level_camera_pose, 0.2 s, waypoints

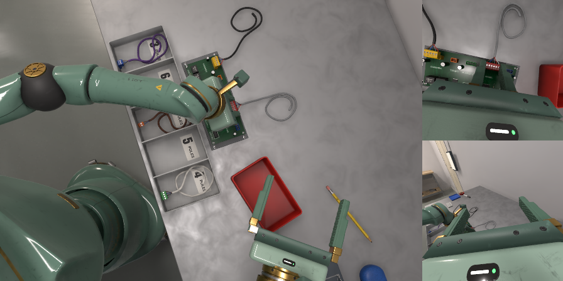R 156 550 -28, 34 14 93, 94 -13 -32, 110. L 59 820 172, 42 90 13, 33 -2 -94, 29. Camera 870, 1 99 11, 100 -1 0
R539637243534514593594487468110 L515705293542590513533498406029

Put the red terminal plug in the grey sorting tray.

L514695293542590513533498406000
